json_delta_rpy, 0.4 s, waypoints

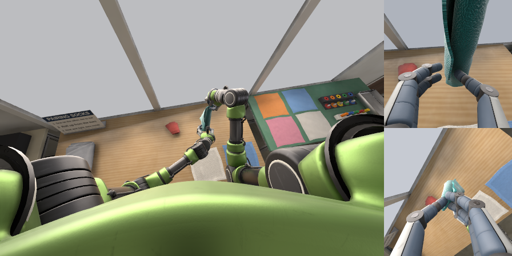R 504 -156 1192, 26 2 -97, -65 -73 -19, 0, tips 0 -9 146, 12 3 147, -12 5 148. L 445 -119 1017, 85 6 -53, 0 -99 -11, 22, tips 0 20 145, 12 -19 146, -12 -19 146. Base. Head -5 66. Camera 92 -6 1821, 41 -4 -91, -9 -100 0

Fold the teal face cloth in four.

{"right": {"position": {"x": 0.2, "y": -0.1, "z": 0.0}, "thumb": {"thumb_x": 0.0, "thumb_y": 19.4, "thumb_z": -9.8}, "index": {"index_x": 0.0, "index_y": -13.1, "index_z": -6.4}, "middle": {"middle_x": 0.0, "middle_y": -16.0, "middle_z": -7.5}}, "left": {"position": {"x": 0.7, "y": 0.3, "z": 0.4}, "grip": 0.17, "thumb": {"thumb_x": 0.0, "thumb_y": 0.1, "thumb_z": 0.0}, "index": {"index_x": 0.0, "index_y": -0.1, "index_z": 0.0}, "middle": {"middle_x": 0.0, "middle_y": -0.1, "middle_z": 0.0}}, "base": {"forward": 0.0, "left": -0.1, "turn_left": 0.0}, "head": {"pan": 0.1, "tilt": 0.0}}
